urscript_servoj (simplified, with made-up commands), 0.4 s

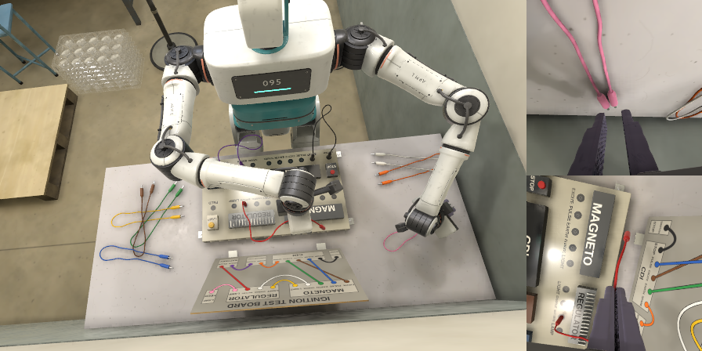R joints 98 3 -81 72 -85 101 156, 477 32 227, 0 0 -100, 100 7 0, 1. L joints 95 46 -128 78 -106 95 -33, 437 532 47, -29 67 -68, -92 -39 0, 21. Torso joints 334. Base. Camera 653 -1 1017, -37 -6 -93, 6 99 -9
right: servoj([1.7112, 0.0539, -1.4131, 1.2562, -1.4896, 1.7665, 2.7254])
right: rq_move(252)
left: servoj([1.6533, 0.8077, -2.2411, 1.3559, -1.8508, 1.6647, -0.5735])
left: rq_move(212)
set_torso([0.334])
set_base([0.000, 0.000, 0.0000])

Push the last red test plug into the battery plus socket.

right: servoj([1.8118, 0.0128, -1.4859, 1.3802, -1.3474, 1.7018, 2.9214])
right: rq_move(255)
left: servoj([1.6452, 0.8045, -2.2416, 1.3504, -1.8515, 1.6578, -0.5709])
set_torso([0.337])
set_base([0.000, 0.000, -0.0001])
